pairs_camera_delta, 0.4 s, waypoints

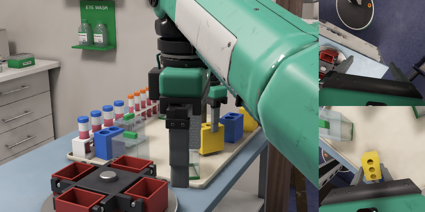R 140 55 1251, 3 96 28, -47 -24 85, 48. L 35 65 562, 2 96 28, -20 28 -94, 110. Base. Camera 1354, -2 -96 -28

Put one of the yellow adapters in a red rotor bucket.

R: position x=-11 y=-82 z=-44 rotation rx=+0.0 ry=-1.9 rz=-0.4 grip=-10 | L: position x=+0 y=+0 z=+0 | base forward=+0 left=+0 turn_left=+0.0
